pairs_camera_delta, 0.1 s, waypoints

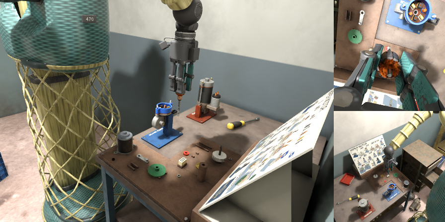R 47 -86 705, -6 90 43, 65 -29 70, 32. Base. Camera 490, 6 -90 -43

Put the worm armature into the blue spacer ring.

position x=-50 y=-46 z=+89 rotation rx=+0.1 ry=+0.3 rz=+0.6 grip=-32 | base forward=+0 left=+0 turn_left=+0.0
